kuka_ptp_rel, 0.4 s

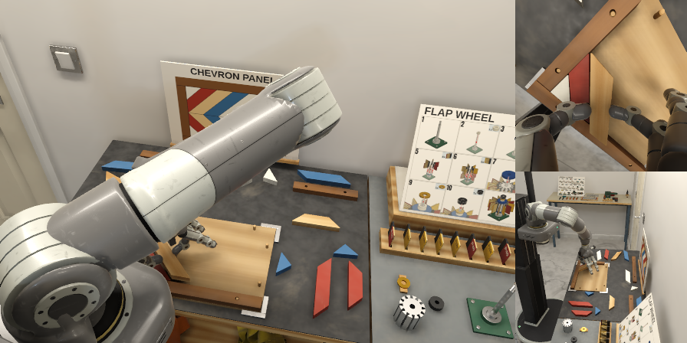R joints 35 75 50 133 -125 60 116, 385 104 900, 2 -1 -100, 84 -54 2, 27, tips 0 -27 158, 30 110 168, 0 22 160, -30 111 168. Torso joints 974. Base. Camera -117 -325 1794, 68 26 -69, 38 -92 3

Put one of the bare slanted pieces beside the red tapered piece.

PTP_REL {A1 -0.82, A2 1.67, A3 -1.52, A4 -0.96, A5 -2.06, A6 -0.24, A7 1.18}
GRIP(12.0)
